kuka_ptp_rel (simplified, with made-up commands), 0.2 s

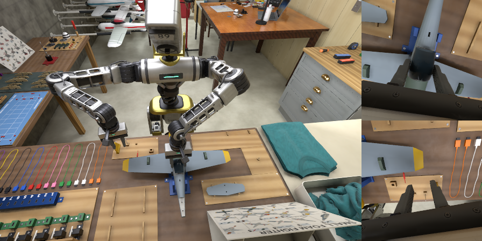R joints 108 68 -108 123 95 -85 44, 360 -270 177, 0 0 -100, 18 -98 0, 36. L joints 111 6 -123 88 108 -60 73, 466 0 137, 12 0 -99, 0 -100 0, 48. Torso joints 475. Base. Camera 870 -34 851, -69 7 -72, 11 99 0

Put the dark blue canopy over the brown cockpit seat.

L: PTP_REL {A1 -0.54, A2 -0.08, A3 -0.14, A4 -0.17, A5 -0.22, A6 0.18, A7 -0.26}
L: GRIP(43.9)
